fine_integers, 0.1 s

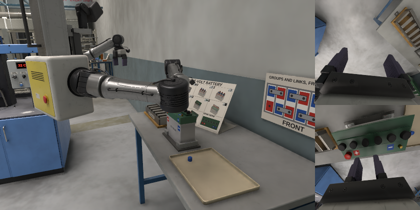R 386 -394 213, 1 0 -100, -49 -87 0, 31. L 549 233 368, 0 0 -100, 0 -100 0, 94. Base. Camera -394 -1016 477, 70 66 -27, 68 -74 -3
38619,-39362,21259,-30402,7899,-92,3119,54874,23258,36787,31414,2,9,9400,0,0,0

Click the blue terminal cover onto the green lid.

35059,-44612,21261,-30411,7905,-61,3255,54829,23229,36762,31417,2,1,9400,9,6,3
